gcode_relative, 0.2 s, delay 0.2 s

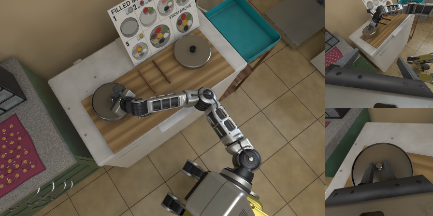R 670 -145 933, 77 7 -63, 8 -100 0, 29. L 352 246 1137, 43 -74 -52, -88 -20 -43, 110. Base. Camera 299 -8 1888, 15 -23 -96, -84 -54 0

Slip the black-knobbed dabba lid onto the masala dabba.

T1 G91 G1 X-13.3 Y-35.3 Z8.2 A0.0 B-0.1 C-2.3 S53.7
